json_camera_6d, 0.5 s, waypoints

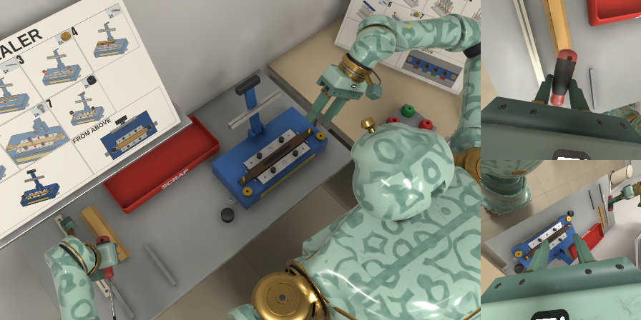R 179 -96 1003, -46 72 51, -74 1 -68, 46. L -316 236 1038, 2 22 97, 96 -27 4, 32. Base. Camera 1096, 1 -49 -87
{"right": {"position": [0.179, -0.096, 1.003], "rotation": [0.496, 0.690, -0.528, -0.737, 0.012, -0.676], "gripper": 0.046}, "left": {"position": [-0.316, 0.236, 1.038], "rotation": [-0.272, -0.937, 0.221, 0.962, -0.270, 0.038], "gripper": 0.032}, "base": [0.000, 0.000, 0.000]}

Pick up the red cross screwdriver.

{"right": {"position": [0.139, -0.070, 0.972], "rotation": [0.526, 0.645, -0.554, -0.599, -0.181, -0.780], "gripper": 0.046}, "left": {"position": [-0.202, 0.178, 1.031], "rotation": [0.019, -0.984, 0.178, 0.973, -0.023, -0.229], "gripper": 0.000}, "base": [0.000, 0.000, 0.000]}
